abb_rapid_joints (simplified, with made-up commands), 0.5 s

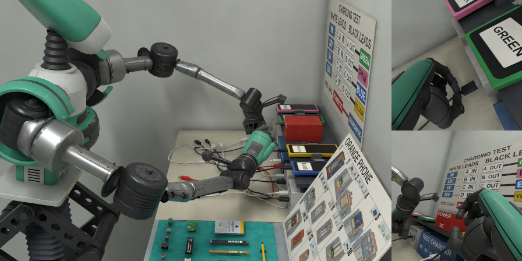R joints 74 20 -91 73 -123 -29 -148, 585 160 151, 24 89 -38, 43 26 87, 6, tips 17 31 106, 18 62 108, 6 43 74, -10 40 66, -21 39 60. L joints 99 50 -113 72 -119 77 -51, 609 445 32, 21 -3 -98, 5 -100 4, 0, tips 17 -38 107, 20 -52 109, 7 -45 62, -10 -43 55, -22 -42 50. Torso joints 229. Base. Camera 503 -1185 714, -8 93 -36, 100 8 -2
T_ROB_R: MoveAbsJ [73.8,19.8,-91.4,73.1,-122.6,-28.7,-147.8], v10, fine, tool0;
T_ROB_R: g_MoveTo 6.4;
T_ROB_R: Set_thumb [17.5,31.4,106.4];
T_ROB_R: Set_index [18.4,62.3,107.7];
T_ROB_R: Set_middle [6.3,43.3,74.3];
T_ROB_R: Set_ring [-9.6,40.2,66.4];
T_ROB_R: Set_little [-20.8,39.1,59.7];
T_ROB_L: MoveAbsJ [99.1,49.9,-113.1,72.1,-119.3,77.3,-50.8], v10, fine, tool0;
T_ROB_L: g_MoveTo 0.0;
T_ROB_L: Set_thumb [17.2,-38.2,107.1];
T_ROB_L: Set_index [19.7,-51.9,109.0];
T_ROB_L: Set_middle [6.9,-45.0,61.8];
T_ROB_L: Set_ring [-10.1,-43.1,55.0];
T_ROB_L: Set_little [-22.2,-42.4,50.4];
Set_torso [228.9];
Set_base [0.0,0.0,0.0];

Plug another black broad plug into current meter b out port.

T_ROB_R: MoveAbsJ [73.9,19.6,-91.6,72.8,-122.7,-28.8,-147.5], v10, fine, tool0;
T_ROB_R: g_MoveTo 6.6;
T_ROB_R: Set_index [18.3,62.4,107.7];
T_ROB_R: Set_middle [6.2,43.4,74.9];
T_ROB_R: Set_ring [-9.7,39.5,66.0];
T_ROB_R: Set_little [-20.6,39.1,59.7];
T_ROB_L: MoveAbsJ [98.8,49.1,-112.8,70.0,-118.9,76.3,-52.4], v20, fine, tool0;
T_ROB_L: Set_thumb [19.8,-54.2,96.6];
T_ROB_L: Set_index [22.6,-37.0,97.5];
T_ROB_L: Set_middle [6.9,-44.8,62.4];
T_ROB_L: Set_ring [-10.6,-42.7,55.5];
T_ROB_L: Set_little [-21.7,-42.2,50.8];
Set_base [-0.1,0.0,0.0];
